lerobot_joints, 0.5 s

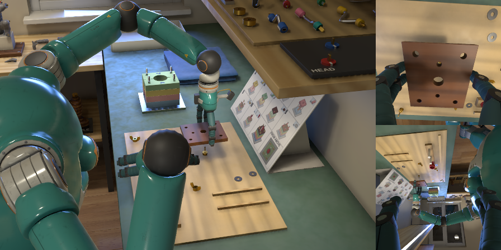R joints 41 67 39 128 132 -102 -105, 302 -243 331, 8 76 -64, -100 10 -1, 126, tips 0 -75 146, 12 74 147, -12 74 147. L joints 121 63 -103 94 -74 71 -42, 540 200 107, 0 1 -100, -6 -100 -1, 105, tips 0 61 146, 12 -60 147, -12 -60 147. Torso joints 415. Base. Camera 173 -983 877, 21 83 -52, 97 -25 0
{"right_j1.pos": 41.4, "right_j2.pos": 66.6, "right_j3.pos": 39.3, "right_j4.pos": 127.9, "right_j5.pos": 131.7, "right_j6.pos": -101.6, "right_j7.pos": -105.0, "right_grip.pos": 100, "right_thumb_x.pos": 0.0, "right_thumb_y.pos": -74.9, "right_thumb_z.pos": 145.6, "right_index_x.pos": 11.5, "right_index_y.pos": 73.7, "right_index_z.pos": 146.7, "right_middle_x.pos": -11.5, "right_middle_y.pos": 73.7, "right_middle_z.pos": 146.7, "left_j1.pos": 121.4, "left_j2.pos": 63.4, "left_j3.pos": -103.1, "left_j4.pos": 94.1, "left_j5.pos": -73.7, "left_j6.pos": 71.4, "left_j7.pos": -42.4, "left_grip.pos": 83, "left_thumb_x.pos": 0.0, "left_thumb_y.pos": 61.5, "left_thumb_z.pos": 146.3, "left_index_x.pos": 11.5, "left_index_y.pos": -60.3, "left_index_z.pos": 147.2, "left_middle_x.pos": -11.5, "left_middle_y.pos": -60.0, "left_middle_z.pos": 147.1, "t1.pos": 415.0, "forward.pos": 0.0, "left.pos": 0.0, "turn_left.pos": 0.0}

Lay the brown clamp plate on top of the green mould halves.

{"right_j1.pos": 41.4, "right_j2.pos": 66.6, "right_j3.pos": 39.3, "right_j4.pos": 127.9, "right_j5.pos": 131.7, "right_j6.pos": -101.6, "right_j7.pos": -105.0, "right_grip.pos": 100, "right_thumb_x.pos": 0.0, "right_thumb_y.pos": -74.9, "right_thumb_z.pos": 145.6, "right_index_x.pos": 11.5, "right_index_y.pos": 73.6, "right_index_z.pos": 146.8, "right_middle_x.pos": -11.5, "right_middle_y.pos": 73.6, "right_middle_z.pos": 146.8, "left_j1.pos": 122.1, "left_j2.pos": 80.9, "left_j3.pos": -104.6, "left_j4.pos": 97.9, "left_j5.pos": -73.6, "left_j6.pos": 74.9, "left_j7.pos": -55.9, "left_grip.pos": 71, "left_thumb_x.pos": 0.0, "left_thumb_y.pos": 43.4, "left_thumb_z.pos": 147.7, "left_index_x.pos": 11.5, "left_index_y.pos": -47.0, "left_index_z.pos": 148.5, "left_middle_x.pos": -11.5, "left_middle_y.pos": -44.6, "left_middle_z.pos": 148.3, "t1.pos": 415.4, "forward.pos": 0.0, "left.pos": 0.0, "turn_left.pos": 0.0}
